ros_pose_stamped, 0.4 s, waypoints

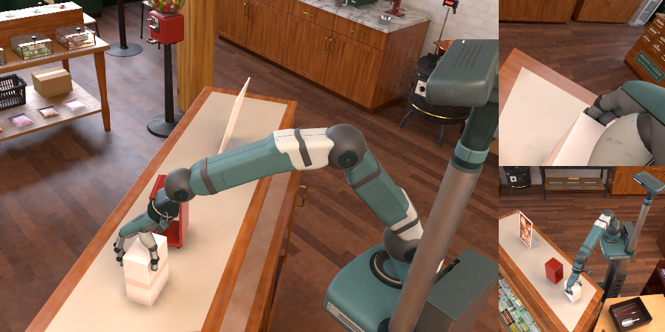R 440 535 1378, -23 13 -96, 85 52 -13, 64, tips 16 5 125, 21 84 126, 4 85 126. Camera -296 920 2242, 58 -57 -57, -66 -74 7
pose: {position: {x: 0.4400, y: 0.5352, z: 1.3783}, orientation: {x: -0.492, y: -0.860, z: 0.000, w: 0.135}}
gripper: {position: 0.0643}
thumb: {thumb_x: 0.0156, thumb_y: 0.0051, thumb_z: 0.1249}
index: {index_x: 0.0210, index_y: 0.0840, index_z: 0.1257}
middle: {middle_x: 0.0042, middle_y: 0.0847, middle_z: 0.1257}

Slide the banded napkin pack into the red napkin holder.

pose: {position: {x: 0.4190, y: 0.5197, z: 1.3786}, orientation: {x: -0.327, y: -0.943, z: 0.059, w: 0.029}}
gripper: {position: 0.0493}
thumb: {thumb_x: 0.0161, thumb_y: 0.0080, thumb_z: 0.1250}
index: {index_x: 0.0210, index_y: 0.0815, index_z: 0.1258}
middle: {middle_x: 0.0042, middle_y: 0.0826, middle_z: 0.1255}
